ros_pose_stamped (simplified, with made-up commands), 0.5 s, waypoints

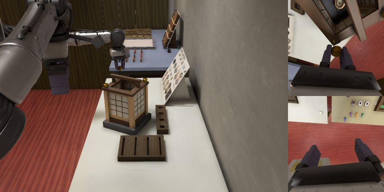R 319 -227 590, 0 0 -100, 9 -100 0, 94. L 503 581 312, -1 0 -100, -98 -19 1, 25. Base. Camera 435 -863 854, 12 88 -45, 99 -15 -2
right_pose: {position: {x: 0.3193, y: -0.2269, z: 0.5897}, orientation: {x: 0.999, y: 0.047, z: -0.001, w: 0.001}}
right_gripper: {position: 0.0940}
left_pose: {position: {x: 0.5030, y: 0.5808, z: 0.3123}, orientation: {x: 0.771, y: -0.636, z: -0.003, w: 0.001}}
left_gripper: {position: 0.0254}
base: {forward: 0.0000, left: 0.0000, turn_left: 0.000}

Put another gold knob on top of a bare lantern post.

right_pose: {position: {x: 0.3193, y: -0.2270, z: 0.5898}, orientation: {x: 0.999, y: 0.042, z: 0.001, w: -0.001}}
left_pose: {position: {x: 0.5073, y: 0.5874, z: 0.2795}, orientation: {x: 0.788, y: -0.615, z: -0.003, w: -0.001}}
left_gripper: {position: 0.0154}
base: {forward: 0.0000, left: -0.0005, turn_left: 0.000}
